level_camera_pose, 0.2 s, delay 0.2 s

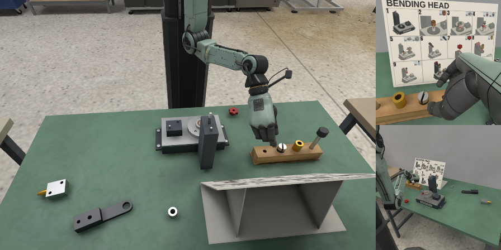R 317 574 476, 48 85 -19, -36 0 -93, 24, tips 19 26 149, 20 86 150, 8 52 90, -13 49 80. Base. Camera 677, 1 73 68, 100 -2 0
R579643369548585481464500407024t500500500i500500500m500500500r500500500 B500500500

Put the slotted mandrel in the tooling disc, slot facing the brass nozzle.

R585649366548585481464500407024i499500500m500500499
